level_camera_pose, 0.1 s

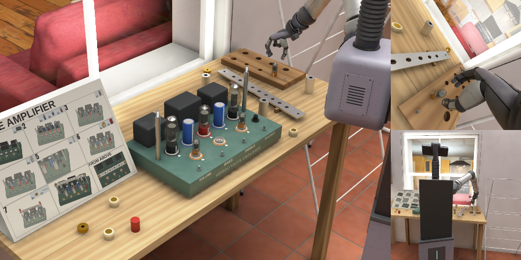R 321 969 2038, 0 100 0, -84 0 55, 38, tips 13 14 104, 20 64 105, 5 64 105, -8 34 55. Base. Camera 1080, 1 54 84, 100 -2 0
R580742759500600500416500555038t500500500i500500500m500500500r500500500 B500500500

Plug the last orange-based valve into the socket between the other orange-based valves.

R580751760500600500416500555030t500504500i500495500m500495500r500500499
